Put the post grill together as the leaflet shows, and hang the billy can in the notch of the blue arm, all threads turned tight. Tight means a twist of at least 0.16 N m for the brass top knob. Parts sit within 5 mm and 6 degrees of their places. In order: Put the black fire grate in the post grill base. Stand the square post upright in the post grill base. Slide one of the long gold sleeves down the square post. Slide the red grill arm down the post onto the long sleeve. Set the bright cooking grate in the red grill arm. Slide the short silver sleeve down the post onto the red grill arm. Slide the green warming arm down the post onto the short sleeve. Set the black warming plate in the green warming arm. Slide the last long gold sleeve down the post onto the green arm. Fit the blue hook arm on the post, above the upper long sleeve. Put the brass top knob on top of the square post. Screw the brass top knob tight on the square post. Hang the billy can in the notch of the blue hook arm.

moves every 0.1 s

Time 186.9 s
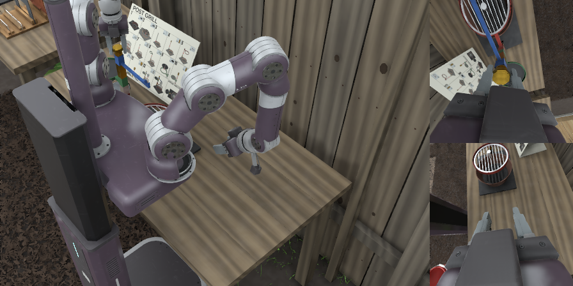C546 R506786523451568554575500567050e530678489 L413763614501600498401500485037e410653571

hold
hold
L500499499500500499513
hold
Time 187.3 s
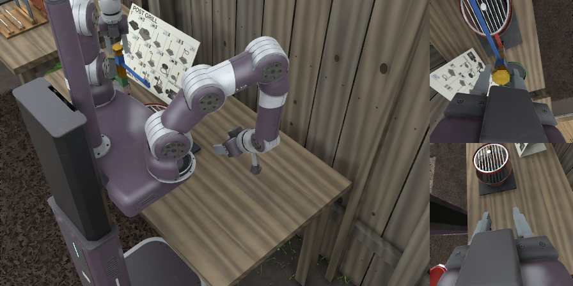C546 R506786523451568554575500567050e530678490 L413763614501600498401500486050e410653571

hold
hold
L499499499500496499500
L499499500500478500500
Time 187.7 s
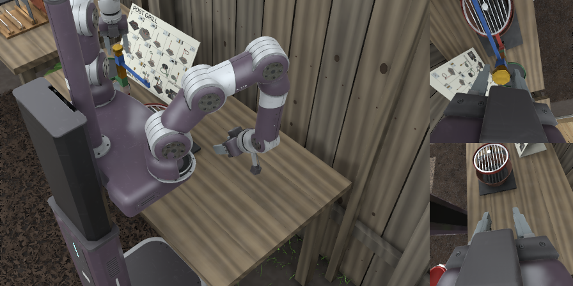C546 R506786523451568554575500567050e530678489 L413763614502600498402501479050e409653571

L499500500500459500500
L500500499500450501500
L500499499500448501500
L499499499500449500500
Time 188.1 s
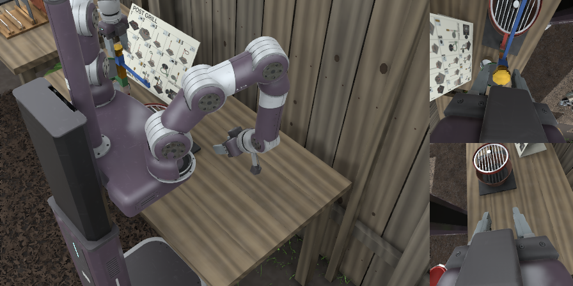C546 R506786523451568554575500567050e530678489 L414763615502600500442501419050e409653570

L499499499500449500500
L499499499500449501500
L499499500500449501500
L499500500500449500500
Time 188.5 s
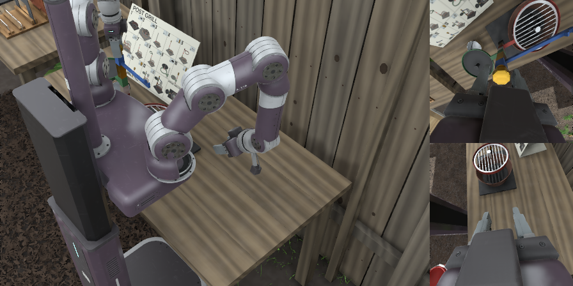C546 R506786523451568554575500567050e530678489 L413763615502600502515502401050e409652569

L499500499499448500500
L499499499499448500500
L499499499500449501500
L499499499500449501500
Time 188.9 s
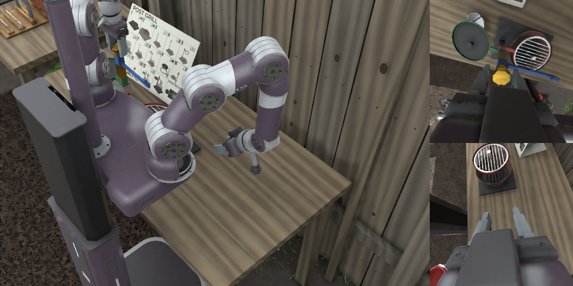C546 R506786523451568554575500567050e530678489 L413763615500600502580502440050e410652569

L499499499500448500500
L499499499500448500500
L499500499500449500500
L499500499500449500500
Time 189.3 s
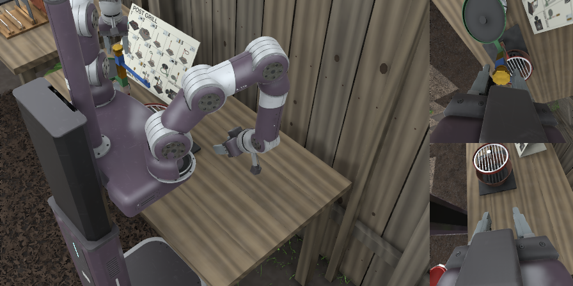C546 R506786523451568554575500567050e530678489 L413763615498600502600501504050e410652569

L499499499500448500500
L499499499500448500500
L500499499500449500500
L500499499499449500500
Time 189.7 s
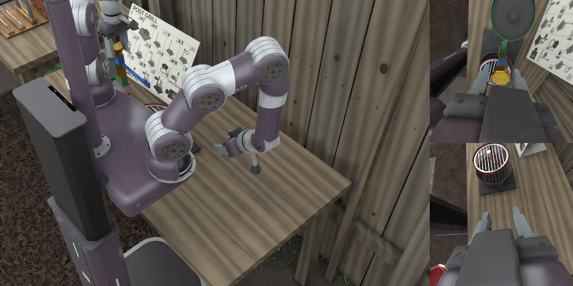C546 R506786523451568554575500567050e530678489 L413763615498600500561501579050e410652570

L499500499499449501500
L499500499500448501500
L500499499501449500500
L500499499500448500500
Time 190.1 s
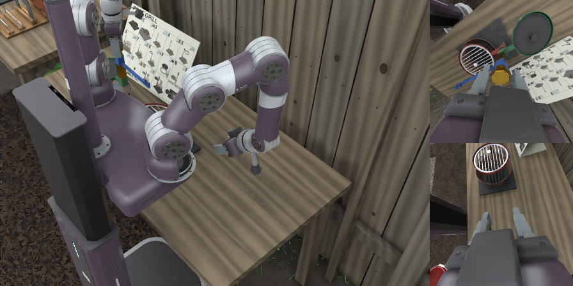C546 R506786523451568554575500567050e530678489 L413763614498600498487501599050e410653571

L499499499500448500500
L499499499500449501500
L500499499500452501500
L500499499500470500500
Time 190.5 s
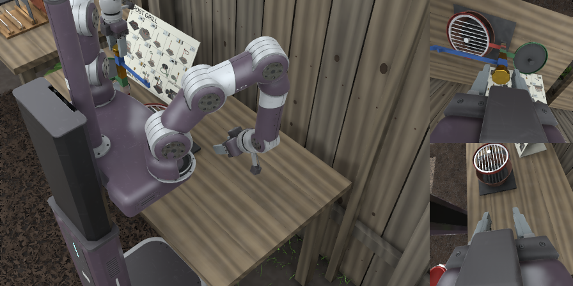C546 R506786523451568554575500567050e530678489 L413763614500600498425501566050e410653571

hold
L499499499500499500500
L499499499500500500460
L499500499500500500460
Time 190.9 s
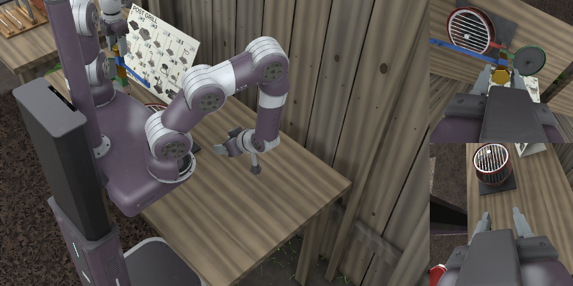C546 R506786523451568554575500567050e530678489 L413763614500600497423502563037e410653571

L499500499500501500460
L499500499500501500490
L499500499500504500490
L499500499500522500490
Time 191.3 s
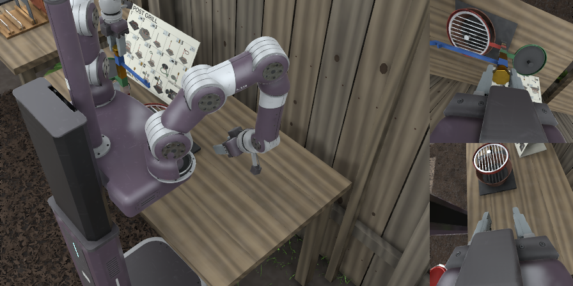C546 R506786523451568554575500567050e530678489 L413763614500600497427502569037e410653571

L499500499500541500500
L499500499500550499500
L499500500500552499500
L499500500500553499500
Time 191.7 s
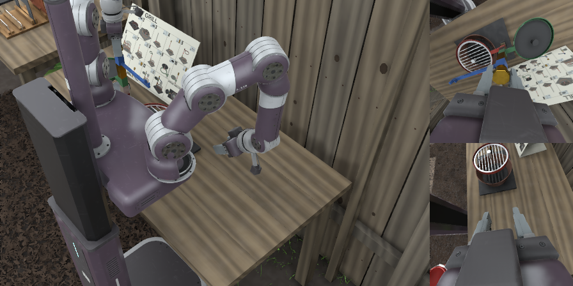C546 R506786523451568554575500567050e530678489 L413763614498600498494502600037e410653571

L499500500501552499500
L499500499501552499500
L499500500501552499500
L499500500501553499500
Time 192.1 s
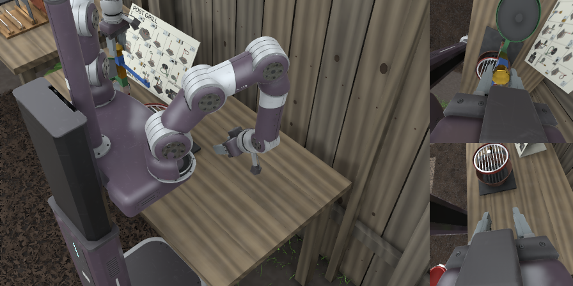C546 R506786523451568554575500567050e530678489 L413763614497600500558502581037e410653570

L499500500501553499500
L500500500500553499500
L500500500500552498500
L500500500500552498500
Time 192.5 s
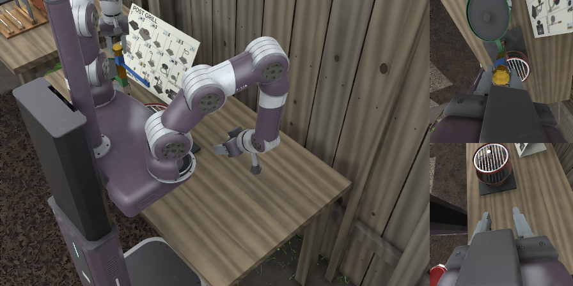C546 R506786523451568554575500567050e530678490 L413763615498600502600502505037e410652570

L500500500500552498500
L500500499500552498500
L500499499500552498500
L500499499500553499500
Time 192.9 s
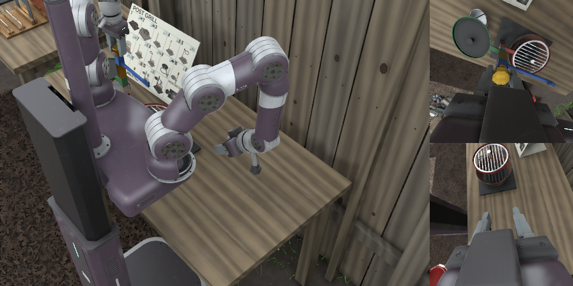C546 R506786523451568554575500567050e530678490 L413763615499600503581502441037e410652569

L500499499500553499500
L500499499500552499500e499499504
L500499499499552499500
L500499499499553499500
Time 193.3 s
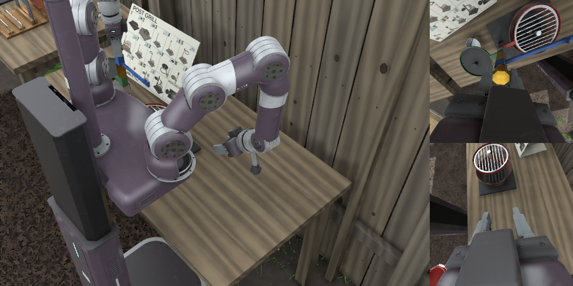C546 R506786523451568554575500567050e530678490 L413763615502600502505502400037e409652570

L500499499500553499500
L499499499500553499500
L499499498500550500500
L500499498501532500500
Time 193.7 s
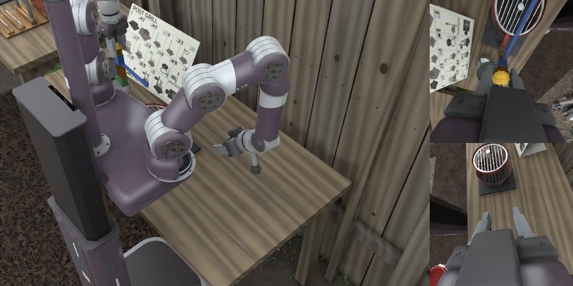C546 R506786523451568554575500567050e530678490 L413763615502600500442501418037e409652571

hold
L499500499500503500500
hold
hold
L499500499500498500500
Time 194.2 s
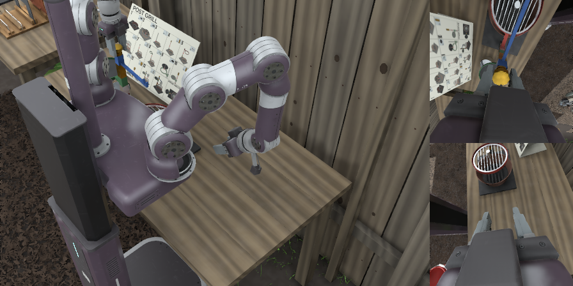C546 R506786523451568554575500567050e530678490 L413763614502600500435501424037e409652571

L499500499500495500525
L499500499500495500500
hold
L500499500
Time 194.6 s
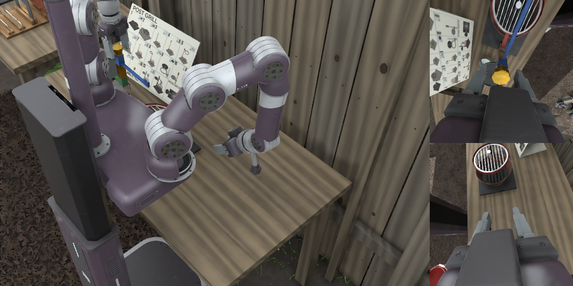C546 R506786523451568554575500567050e530678490 L413763614502600500439501421062e409652571

L499496500501500500500
L496481503506499499500
L491468507511497500500
L482474511513493503500
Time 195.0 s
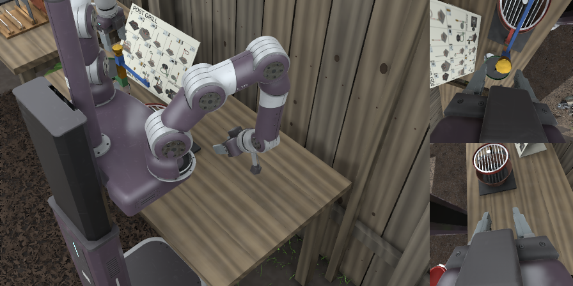C546 R506786523451568554575500567050e530678490 L411754617502599511442510419062e408649563

L474489515512491506496
L470501519512489507500
L468507520512488506495
L467510520512488504500
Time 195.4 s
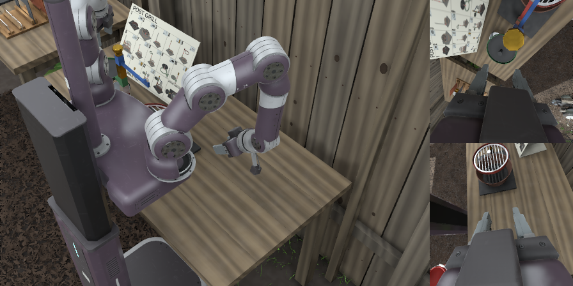C546 R506786523451568554575500567050e530678490 L400754624492596526452519414055e406649561

L467510520512487502497
L468509519513487499500
L469508518512488496500
L474508515510489495500
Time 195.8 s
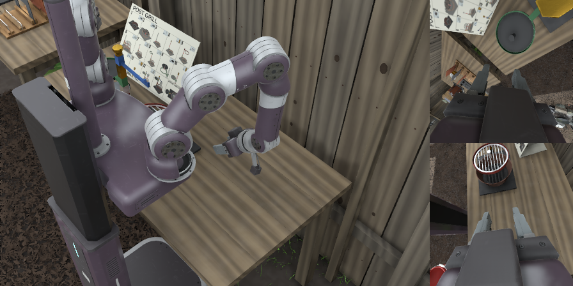C546 R506786523451568554575500567050e530678490 L385759633487590542471537412052e402653567

L478507513508491494500
L480507512507493494495
L479512513506493491500
L479517514506492488500
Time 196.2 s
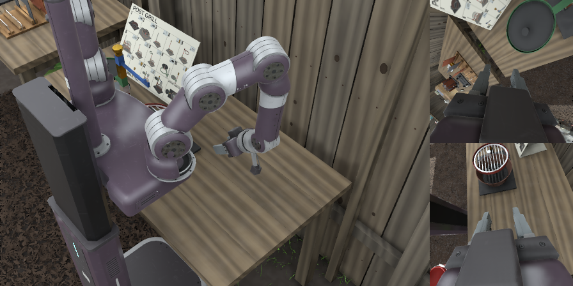C546 R506786523451568554575500567050e531678490 L377764639493587549487548413047e394653578

L482521512506492485500
L486522510505493484496
L490524509503494484500
L492525508502495483500
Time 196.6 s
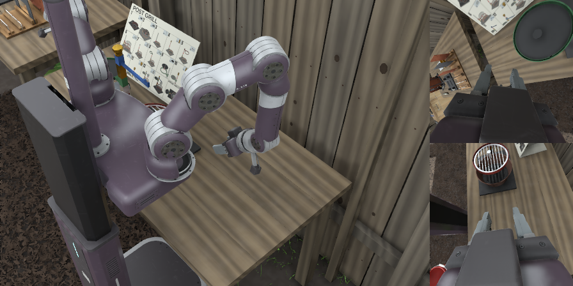C546 R506786523451568554575500567050e530678490 L372775643509584554507553416043e382662587

L493524508501496483500
L494524507500497483496
L495524506500498482500
L494524506499499482497
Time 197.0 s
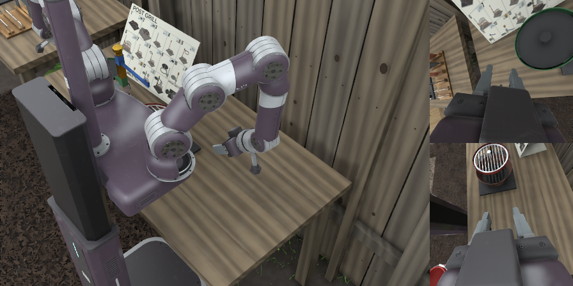C546 R506786523451568554575500567050e530678490 L369786647529579554524549416036e369675593

L494525506498500482500
L494525506497501483500
L496526506495503484500
L499528506494505485500
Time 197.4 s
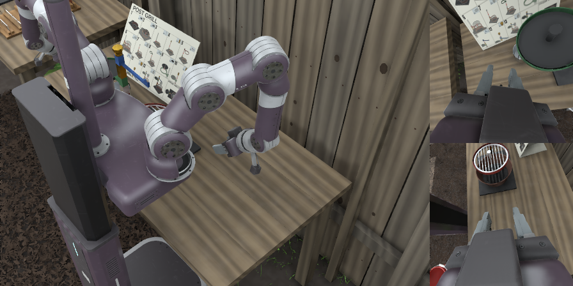C546 R506786523451568554575500567050e530678490 L367798650550572547532535412036e359692598

L503528505492508488500
L508527504491510491497
L512524503490511494500
L515521501489512496500
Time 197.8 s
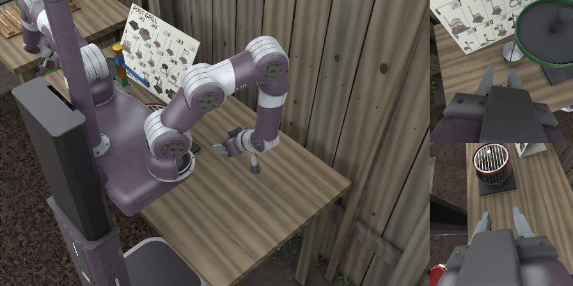C546 R506786523452568554575500567050e530678490 L370809652565571527521517404033e357711603

L517518501488512498500
L518517500488512501500
L520518501490511502500
L523521502493510502500
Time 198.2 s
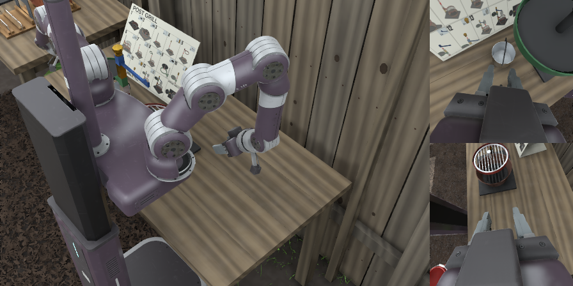C546 R506786523452568554575500567050e531678490 L377817652568573505506502400033e364725609

L517515502497506502500
L507506500
hold
hold
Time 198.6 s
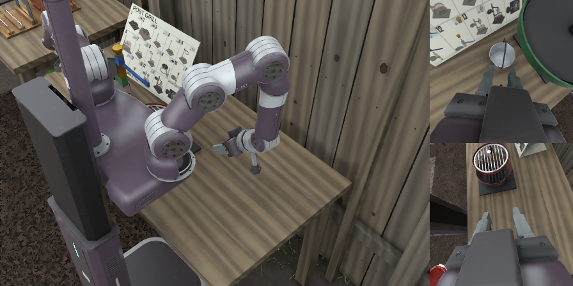C546 R506786523451568554575500567050e530678490 L382821653567575499500499400033e368730610

hold
hold
hold
L501498500
hold
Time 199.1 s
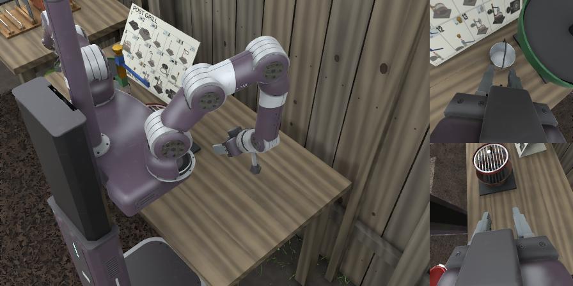C546 R506786523451568554575500567050e530678490 L382821653567575500500499400033e368730610

hold
hold
L506507496500498500500
L513516494500496500500
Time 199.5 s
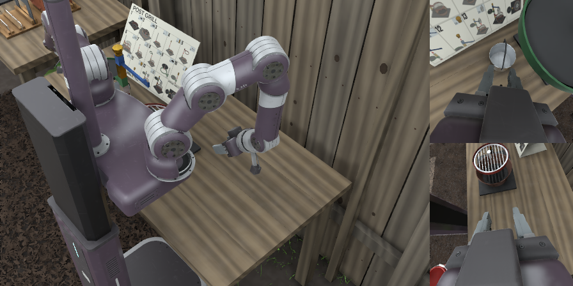C546 R506786523451568554575500567050e530678490 L384823653567575501502499400033e368730610

L517520494501496500500
L516519495501497500500
L514516497
L512513498500499500500
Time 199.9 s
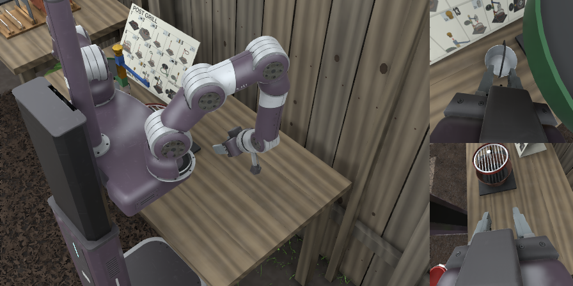C546 R506786523451568554575500567050e530678490 L390832651567574504506500400033e371734611

L507506499
hold
hold
L500499499500500500467
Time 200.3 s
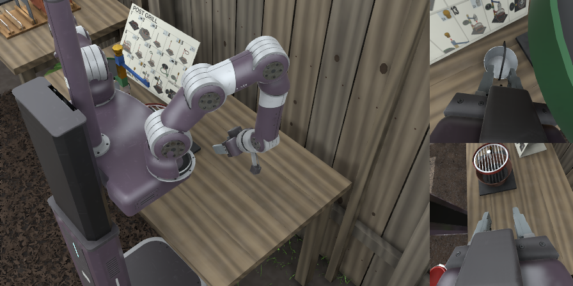C546 R506786523451568554575500567050e530678490 L391833652567574504506500400028e372735612

hold
hold
hold
L498496500
L490483508
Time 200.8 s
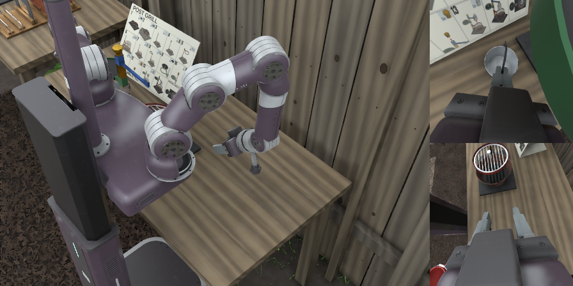C546 R506786523451568554575500567050e530678490 L391833652567574504506499400003e372735612

L482468517
L486459523
L495456526501500499500
L506457527
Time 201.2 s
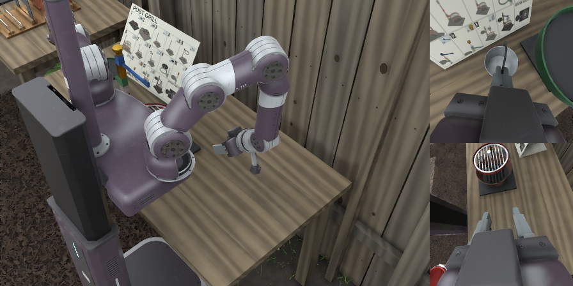C546 R506786523451568554575500567050e531678490 L386817661567575504506500400003e371729612

L513457529
L516457529500497500500
L515458529500494500500
L515457529500493499500
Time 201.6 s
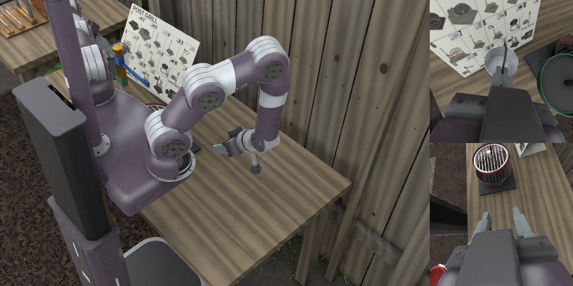C546 R506786523451568554575500567050e531678490 L392799675566575507511500401003e376722615

L516457528501493499500
L519458525501492499500
L524458519500492499500
L532465503500492500500
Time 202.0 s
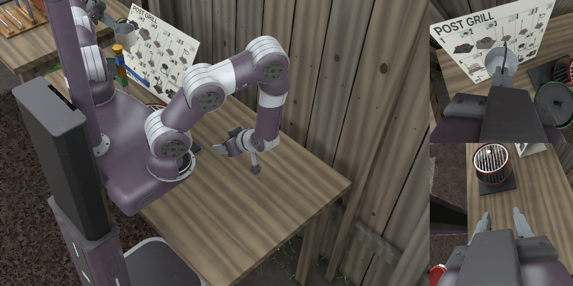C546 R506786523451569554575500567050e530678490 L400781686565574515522500403003e382713617

L539473487500492500500
L542480476500493500500
L542484471500493500500
L541486470499493500500
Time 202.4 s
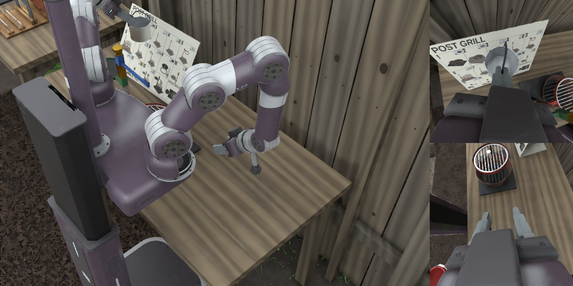C546 R506786523451568554575500567050e531678490 L418772679563574523534501406003e393687612

L541486470499493500500
L542486471500493500500
L542486470500493500500
L541486470499493500500
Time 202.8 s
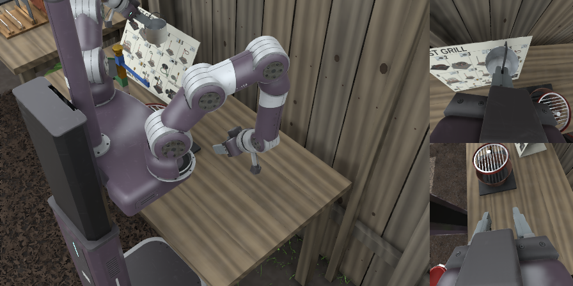C546 R506786523451569554575500567050e530678490 L435767668560574530544501410003e404672604

L541486471499493500500
L542486471500493499500
L541486471500493499500
L541486471500493500500
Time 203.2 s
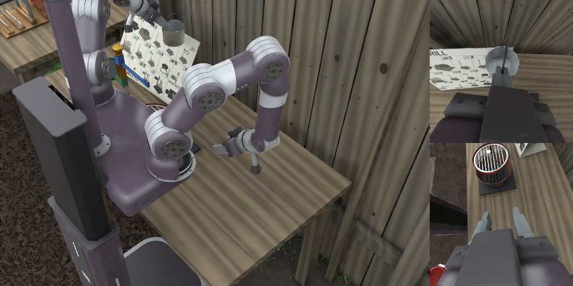C546 R506786523451568554575500567050e530678490 L453762656556574536554501416003e416662594

L540486471500493500500e524487472
L537489467499492499500e522489471
L534492462500492499500
L526496457500493499500
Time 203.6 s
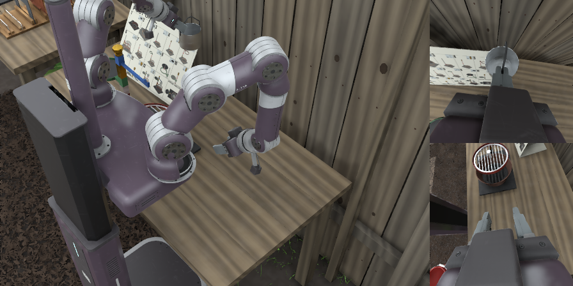C546 R506786523451568554575500567050e530678489 L472757641551574544565501424003e426656581

L518502453499493499500
L513504453499493500500
L509505458500494500500
L504503475500496500500
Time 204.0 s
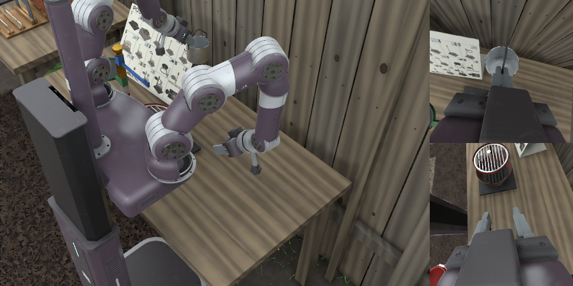C546 R506786523451568554575500567050e530678489 L479758621546574549572500431003e432654570

hold
L499500500
hold
B499500500
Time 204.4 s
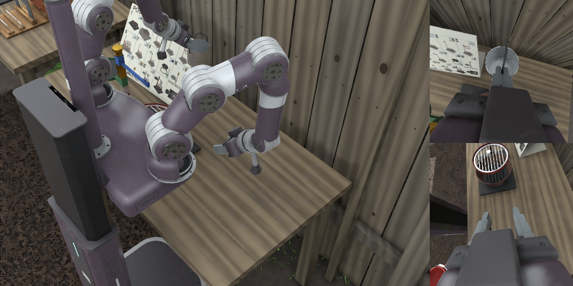C546 R506786523451568554575500567050e530678489 L480759619545575549573500432003e433654569

B492503500
B479507500
B465512500
B454515500
